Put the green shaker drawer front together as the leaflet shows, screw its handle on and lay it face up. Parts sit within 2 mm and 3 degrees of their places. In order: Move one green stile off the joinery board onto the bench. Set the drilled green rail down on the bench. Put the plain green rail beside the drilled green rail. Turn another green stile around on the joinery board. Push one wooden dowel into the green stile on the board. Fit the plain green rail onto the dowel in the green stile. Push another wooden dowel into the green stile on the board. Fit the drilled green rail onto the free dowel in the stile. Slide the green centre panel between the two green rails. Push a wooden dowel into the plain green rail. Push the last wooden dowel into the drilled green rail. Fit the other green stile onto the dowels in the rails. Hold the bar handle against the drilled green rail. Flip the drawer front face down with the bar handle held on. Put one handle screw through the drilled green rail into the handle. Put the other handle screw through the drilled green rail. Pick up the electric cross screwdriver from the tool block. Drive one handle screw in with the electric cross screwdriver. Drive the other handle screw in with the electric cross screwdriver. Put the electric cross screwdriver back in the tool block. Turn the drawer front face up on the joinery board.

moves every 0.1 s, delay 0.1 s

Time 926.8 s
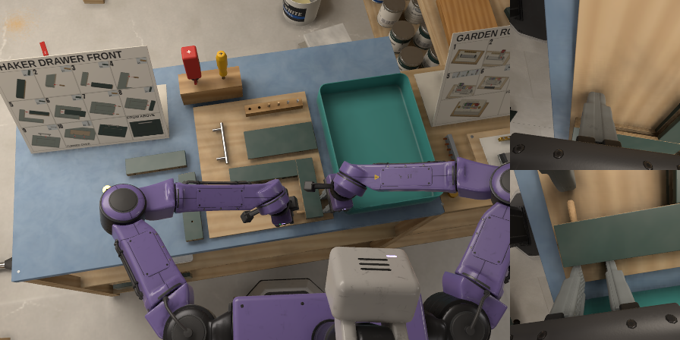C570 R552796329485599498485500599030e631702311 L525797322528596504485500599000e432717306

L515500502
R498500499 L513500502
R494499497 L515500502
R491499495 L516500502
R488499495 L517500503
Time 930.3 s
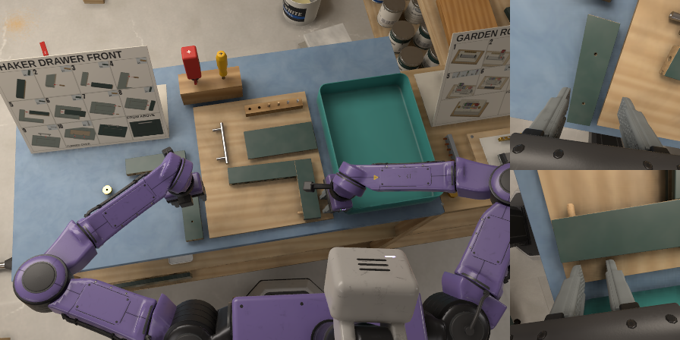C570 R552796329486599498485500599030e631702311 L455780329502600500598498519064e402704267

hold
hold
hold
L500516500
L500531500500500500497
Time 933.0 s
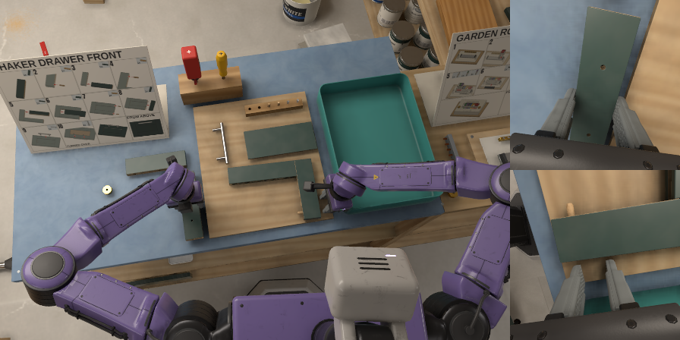C570 R552796329486599498485500599030e631702311 L455793329500600500598499517049e403706270

L557485490499451500500e514494532
L565494489499444500500e520497541
L568498489500441500500
L570499487500440500500
L570499487500439500500
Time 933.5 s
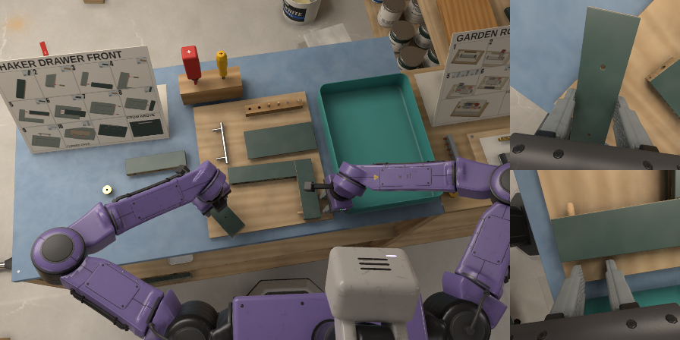C570 R552796329486599498485500599030e631702311 L476785325500600500568501573049e409703282

L568502487500441499500
L557513490500450499500
L544525492500463499500
L528529496500478499500
L516526498
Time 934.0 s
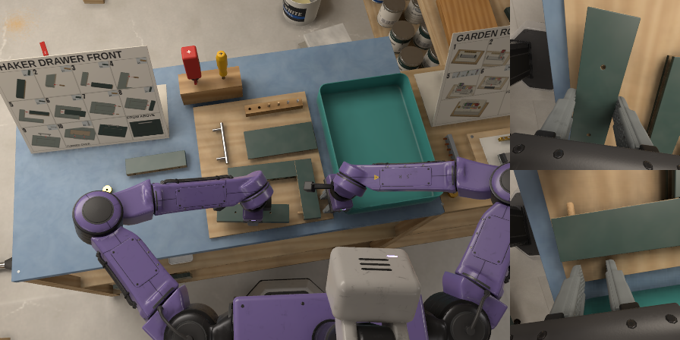C570 R552796329486599498485500599030e631702311 L502790320500600499494501600049e426709302

L507516500
L502508500
hold
hold
hold
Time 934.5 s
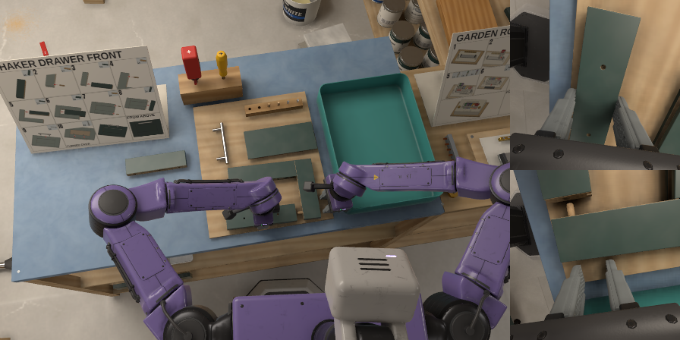C570 R552796329486599498485500599030e631702311 L505796320500600499489501599049e428712304

R497499498500502500500 L501501501501500500500
R494499496500504500500 L502502502
R494499495 L505502502
L507501502
L510501501500500500500
L510501501
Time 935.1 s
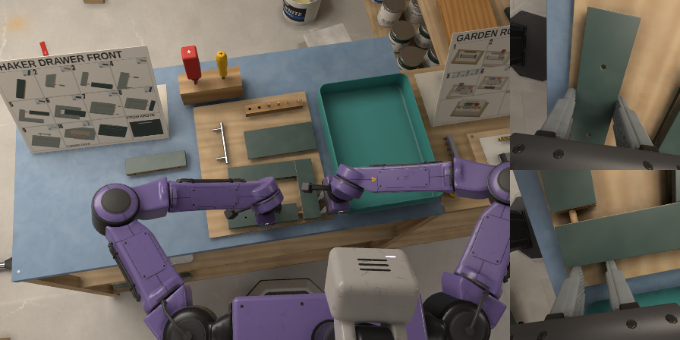C570 R550796328486599499489500599030e630702312 L507796321500600500489500599049e430712305

L508501501
hold
L503501500500500500500
hold
hold
L505501501
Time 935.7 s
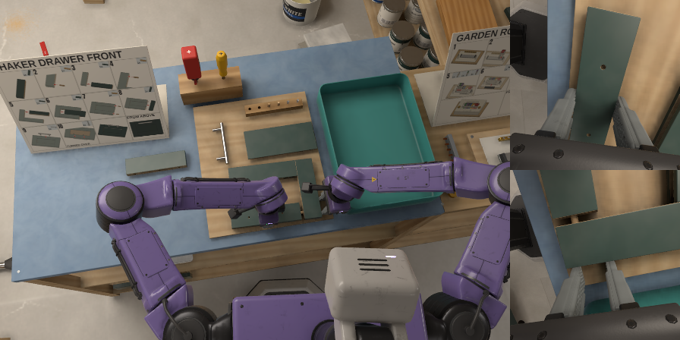C570 R551796328487599499489500599030e630702311 L509796321500600500488500599049e431712306

L508501501
L511501502
R497499500 L512501502
R494499499 L513501502
R491499497 L513501502
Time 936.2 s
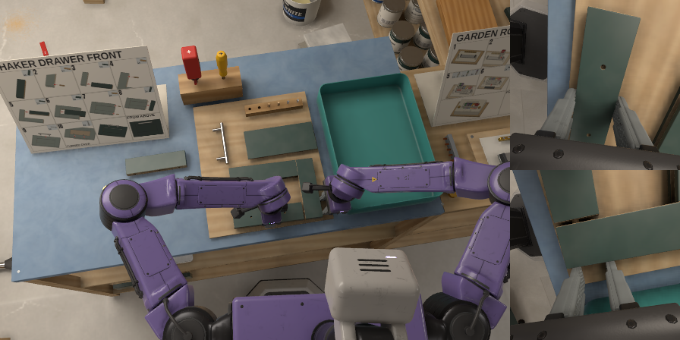C570 R552796328488599499489500599030e630702311 L511796321499600500488500599049e433712307

R488499495 L514501502
R486499494 L514501502
R484499493 L514501502
R482499494
R501500501500500500500 L499500500500500500500
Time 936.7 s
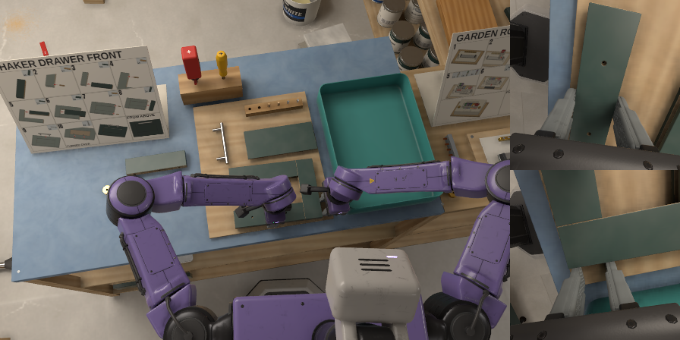C570 R551796327490599499489500599030e629701312 L512796321496600499488501599049e436712309

hold
L498499501
hold
L500499500
hold
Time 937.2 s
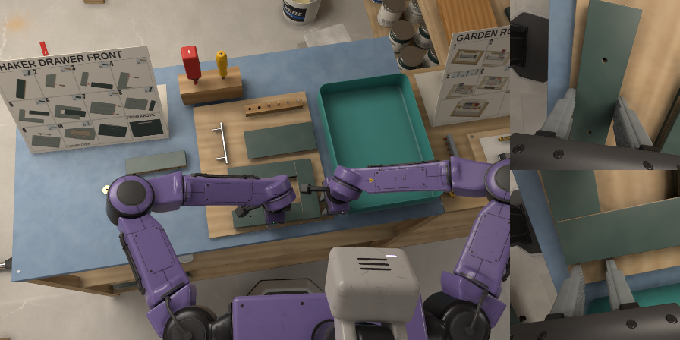C570 R552796327490599499489500599030e629701312 L512796321496600499488501599049e436712309

R498500501500500502500 L499499500500500499500
R496499502500500504500 L497499499501499499500
R499499503500500505500 L497499499
R507499503
R512500502 L501499500
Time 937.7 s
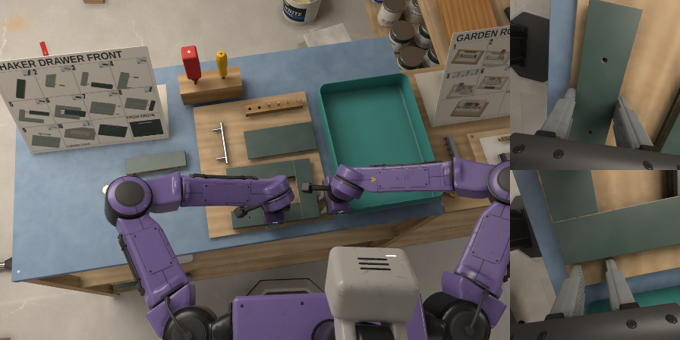C570 R551796328485599499489500599030e631702311 L511796321496600499488500599049e435712308

R510500501500500501500 L504499499501499499500
R505500500 L507499498501498499500
L509499497501497499500
L509499497500497500511
hold
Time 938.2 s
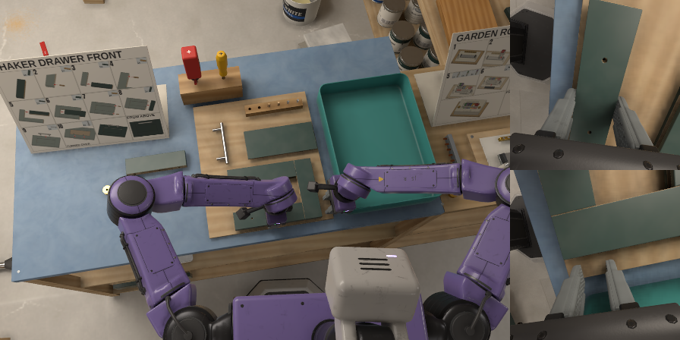C570 R554796328485599499489500599030e634702309 L513796321496600499485500599049e436712309

hold
hold
hold
hold
R501500500 L500497500
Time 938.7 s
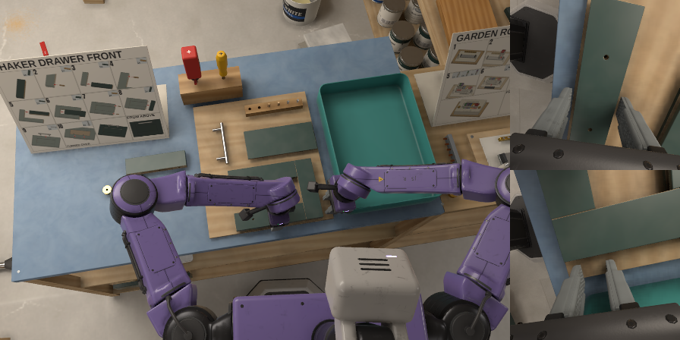C570 R554796328485599499489500599030e634702309 L514796320496600499484500599060e438713310

R503499500 L500490500
R504495501 L500482500
R504486501 L500476500
R498481503500499500520 L499468500501501500500
R487483510 L499456501500502500500
